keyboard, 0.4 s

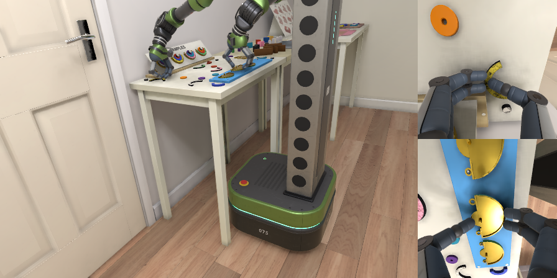R 110 263 1252, 1 100 -1, 83 -1 -56, 44, tips 0 -28 129, 12 33 132, -12 33 133. L -237 284 1257, 1 100 0, -68 0 -73, 1, tips 0 9 129, 12 -9 131, -12 -9 131. Base. Camera 1087, -4 44 90, 100 9 0

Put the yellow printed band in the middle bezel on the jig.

R> f8 s1 x15 L> x1
